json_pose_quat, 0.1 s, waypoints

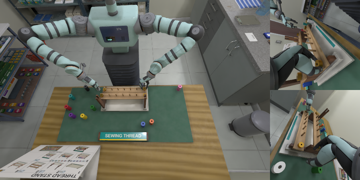R 389 -159 154, 0 0 -100, 49 87 0, 20, tips 13 17 105, 13 62 105, 5 36 62. L 373 201 93, 41 7 -91, -17 98 0, 11, tips 13 -22 104, 13 -54 105, 6 -38 52. Base. Camera 830 178 913, -48 -5 -88, -1 100 -5
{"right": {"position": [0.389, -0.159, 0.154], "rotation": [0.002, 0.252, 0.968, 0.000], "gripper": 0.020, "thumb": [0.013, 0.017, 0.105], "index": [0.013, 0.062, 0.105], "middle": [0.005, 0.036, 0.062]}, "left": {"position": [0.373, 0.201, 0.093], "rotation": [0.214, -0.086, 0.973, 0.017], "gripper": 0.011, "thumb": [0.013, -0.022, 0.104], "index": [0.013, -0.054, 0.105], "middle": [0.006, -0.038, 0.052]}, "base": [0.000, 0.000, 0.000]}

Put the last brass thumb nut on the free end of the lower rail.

{"right": {"rotation": [0.002, 0.253, 0.968, -0.001], "gripper": 0.021, "index": [0.013, 0.063, 0.106]}, "left": {"position": [0.372, 0.201, 0.093], "gripper": 0.008, "thumb": [0.013, -0.021, 0.104], "middle": [0.006, -0.038, 0.053]}}
